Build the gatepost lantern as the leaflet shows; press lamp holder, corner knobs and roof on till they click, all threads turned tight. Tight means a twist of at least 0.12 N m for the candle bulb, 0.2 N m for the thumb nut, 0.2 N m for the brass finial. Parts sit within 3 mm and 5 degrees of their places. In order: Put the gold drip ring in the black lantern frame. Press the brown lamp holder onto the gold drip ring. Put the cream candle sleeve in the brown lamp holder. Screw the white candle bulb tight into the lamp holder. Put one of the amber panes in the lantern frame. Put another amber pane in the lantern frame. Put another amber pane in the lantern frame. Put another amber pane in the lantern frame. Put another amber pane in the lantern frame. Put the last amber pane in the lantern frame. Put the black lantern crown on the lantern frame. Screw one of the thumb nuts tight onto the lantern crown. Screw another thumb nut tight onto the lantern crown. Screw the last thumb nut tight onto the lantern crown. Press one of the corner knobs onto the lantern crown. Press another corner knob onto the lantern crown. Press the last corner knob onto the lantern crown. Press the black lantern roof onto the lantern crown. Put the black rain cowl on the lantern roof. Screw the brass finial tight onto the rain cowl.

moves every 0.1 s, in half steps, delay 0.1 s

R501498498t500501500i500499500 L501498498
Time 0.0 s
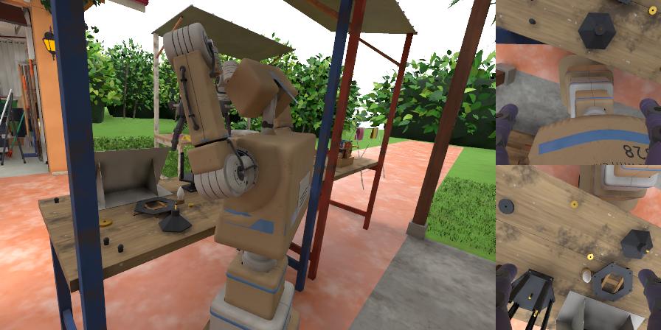C514 R476537528500600500461500408126t500426646i500574647e531476529 L456539451500600500539500592126t500575646i500426647e469477395

R507502502t500512500i500488500 L498486492500496500500
R516512512e517502516 L492468484500488500500e534488495
R527534524t500510499i500490499e529510542 L483466467500468500500e534484479
R538560534t500507499i500490499e533526572 L472476449501444502500e515488463
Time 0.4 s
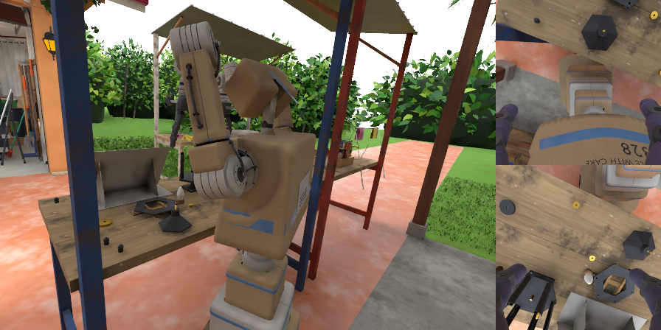C514 R478540531500600500461500408109t500437646i500562647e533476531 L454535448500600500532500595126t500575646i500426647e472475394

R540578541t500506500i500489500e531544589 L461494438500424500500e490496455
R543590547t500505500i500488500 L455506429500412500500e476500448
R546594548t500506500i500488500 L454516427500408500500e469504446
R545590544t500507500i500495500 L457520431498410501500e470506450
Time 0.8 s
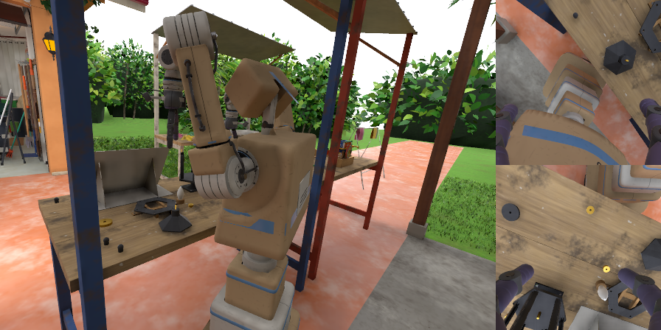C514 R486558541500600499461500408088t500445646i500549647e540485549 L446535435500600501475499597126t500575646i500426647e472474384

R547592546t500508500i500495500e526566570 L457522429498406501500e471508452
R547594548t500508500e524580570 L457522429498406501500e475510453
R547594546t500497500e525586564 L457524431498408501500e473516453
R545592546t500507500i500482498e528580551 L458526434499408502500e470518456
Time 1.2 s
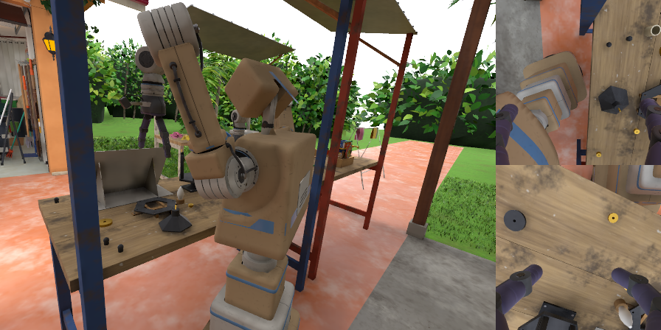C514 R496579551500600499461499408073t500454646i500543647e547499564 L436540420501600501419500558126t500575646i500426647e465476372

R542584543t500503500i500499500e528570538 L464530439499412502500e477516458
R539574537t500504500e526570530 L469532446498422501500e480516464
R533562533t500501500e523564523 L474536455500436500500e475520469
R528552528e521550515 L478542464500450500500
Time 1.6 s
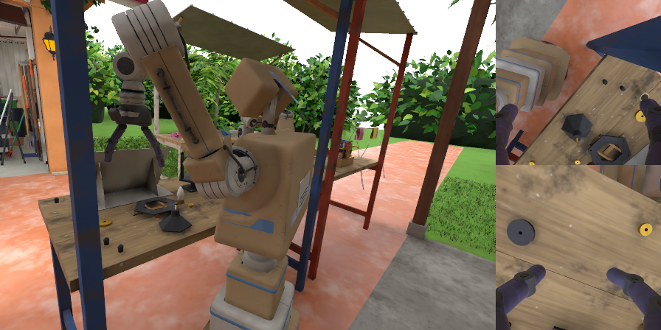C514 R504597560500600499461499408067t500456646i500540647e553516574 L429547408500600500400500500126t500575646i500426647e460479362

R520538522 L485540475500468500500
R516526514 L494532485498484501500
R510514508 L497520490
Lt500505498
